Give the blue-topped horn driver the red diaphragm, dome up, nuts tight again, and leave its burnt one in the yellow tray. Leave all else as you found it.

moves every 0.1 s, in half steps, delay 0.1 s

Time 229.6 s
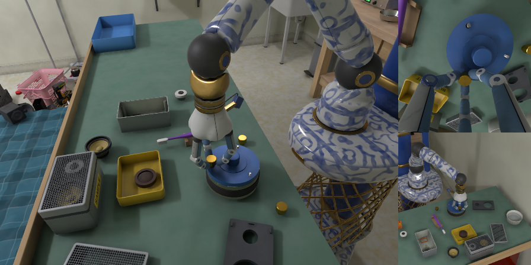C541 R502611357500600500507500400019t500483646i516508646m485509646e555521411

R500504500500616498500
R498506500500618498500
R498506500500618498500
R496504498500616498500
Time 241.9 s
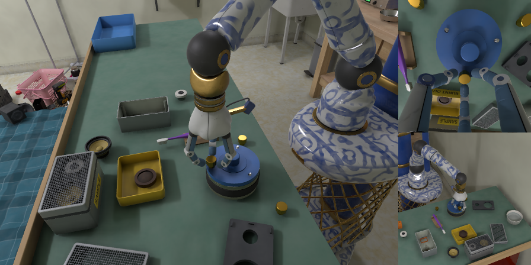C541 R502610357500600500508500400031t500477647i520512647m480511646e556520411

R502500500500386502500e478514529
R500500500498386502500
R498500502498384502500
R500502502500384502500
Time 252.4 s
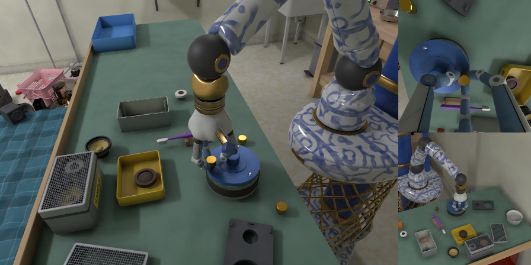C541 R502611357500600500408500538019t500482646i514508646m486510646e563517399

R502500498500616498500
R502500498500616498500m515486490
R502500498500616498500
R502500498500616500500e507498489
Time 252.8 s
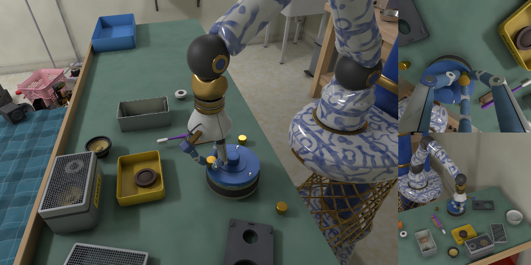C541 R502611357500600500469501595019t500482646i514508646m485510646e566517395

R502500498502616500500
R502500498500616498500
R502500496500608498500
R501500496500568500500
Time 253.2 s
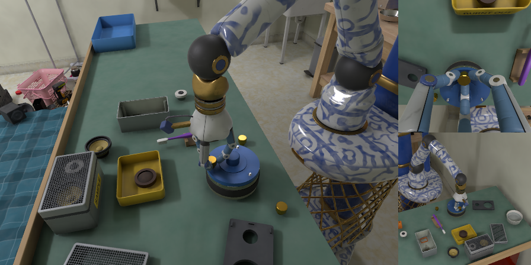C541 R502611357500600500552500586019t500482646i514508646m485509646e567517392

hold
R500500498
hold
Rt500511495i485493492m512490493
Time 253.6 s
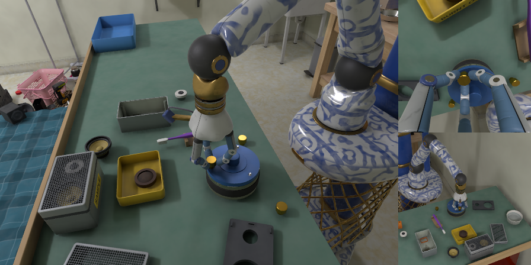C541 R502611357500600500568500573019t500482646i514508646m485510646e568517392

R501498496t500504499i495498498m504496498
R501498496500494500500t500499500i501500500m499500500
R500496498500486500500t500499500i501500500m499500500
R500494498500472500500t500498500i501500500m498500500
R500496498500438500500t500498499i501500499m498501499
R500498500500404500500t500498499i501500499
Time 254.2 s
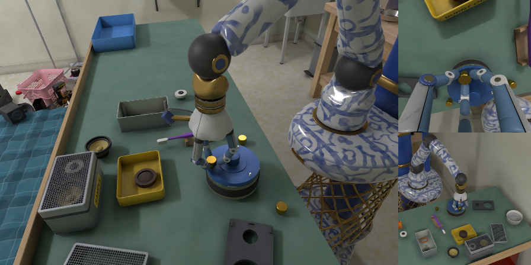C541 R502610357500600500555500583024t500480646i517511647m483510646e567517393

R500500500500388500500t500499500m499501500
R502500500500386500500
R502500500498384502500
R500500502498384502500
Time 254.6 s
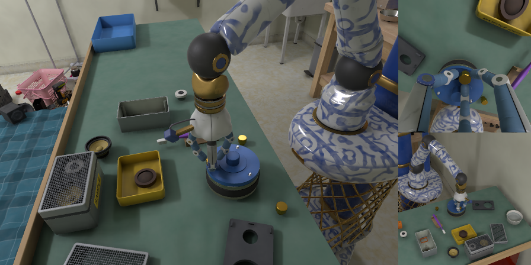C541 R502610357500600500477500597027t500478646i518511646m482511646e566517396

R500498502500384500500
R500500500500386500500e485504520
R500500500500386500500t500499500i502501500m499500500
R500500502500386502500
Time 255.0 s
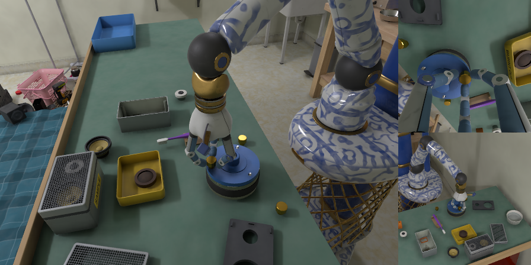C541 R502610357500600500411500546027t500478646i518510646m482511646e563517400

R500498500500384502500
R500500500498386500500m499500500
R500500500498386500500
R500500500500386502500
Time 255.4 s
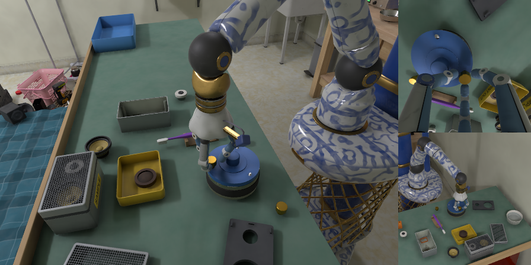C541 R502610357500600500407500464029t500477646i520511646m481511646e561518404

R500498500500384502500
R500498500500384500500e481510524
R500500500500386500500
R500500500500386502500t500499500
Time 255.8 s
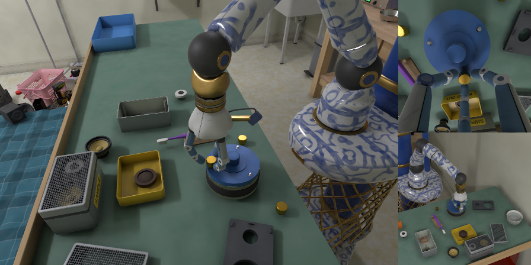C541 R502610357500600500466500406030t500477646i520511646m480511646e558519408

R500500500500386502500
R500500500500384502500
R500500500498384500500
R502500500498386500500e478516529
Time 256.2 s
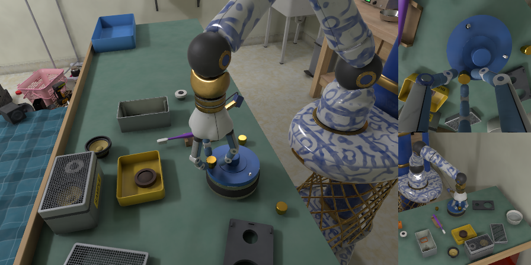C541 R502610357500600500549500413030t500477646i520511646m480511646e554521413

R500500500500386502500
R500502502500384502500
R502504500500386502500
R500506500498394502500
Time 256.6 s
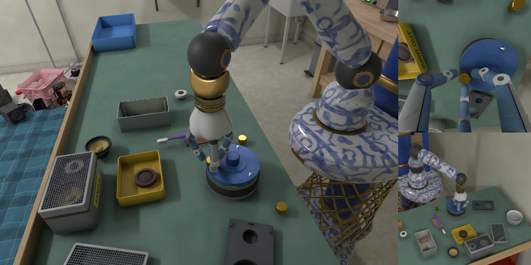C541 R502611357500600500598500479030t500476646i520511646m480511646e550525418

R500504500500432500500
R500500500500476500500
hold
hold
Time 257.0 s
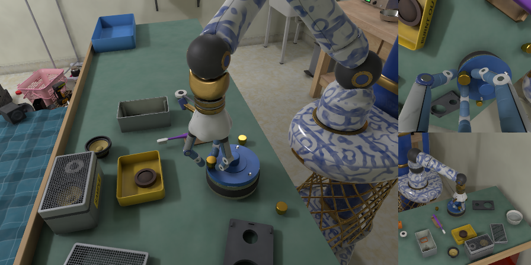C541 R502611357500600500598500520030t500476646i520511646m480511646e548527420

Rt500502500i498499500m502499500
Rt500504500i497498500m504498500
R500500500500502500500
R500500500500504500500t500504500i496498500m504498500
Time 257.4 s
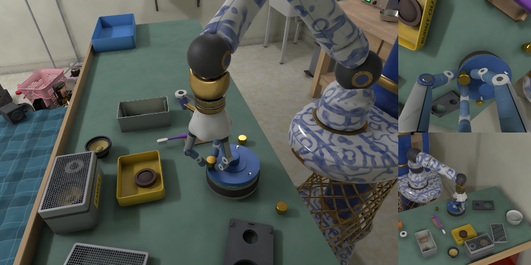C541 R502611357500600500598500519024t500479646i518510646m483510646e548527420

R500500500500506500500t500499500i496498500m504498500
R500500500500514500500m504498500
R500500500500548500500t500503499i496498498m504497498
R500500500500586498500t500510497i489494494m511493494e514486486
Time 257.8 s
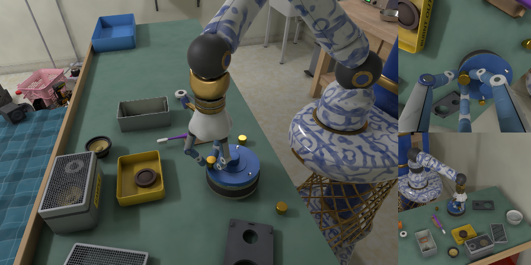C541 R502611357500600500600500502022t500479646i516509647m485510647e549526419

R500500500500606498500t500515494i482491490m517489489
R500500500502610498500t500515493i482491489m518489489
R500500500502610498500
R500500500500610498500
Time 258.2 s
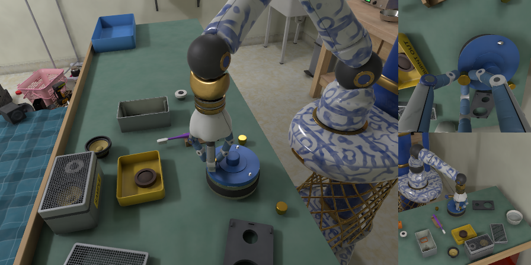C541 R502611357500600500571500430019t500482646i515508646m486509646e553522414

R500500500500610500500i483491490
R500500500502610498500
R500500500500610498500e512492481
R500500500500610498500
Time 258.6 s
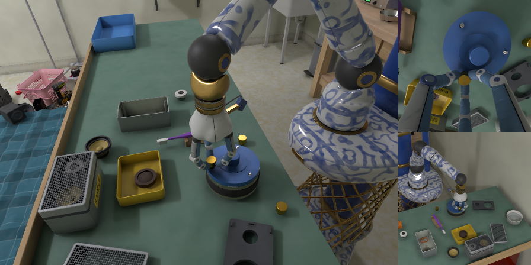C541 R502611357500600500497500400019t500482646i515508646m486509646e557520409

R502500500500610498500
R502500500500602498500
R502500500500566498500
hold
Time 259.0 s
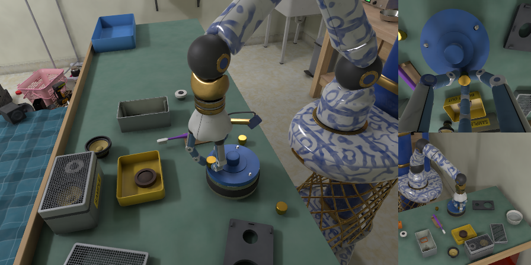C541 R502611357500600500434500424019t500482646i515508646m486510646e559518405

hold
R502500500
R502500500500502500500t500514493i482490489m519488488
R502500500500522500500t500515492i481490488m520488487
R502500500500544500500
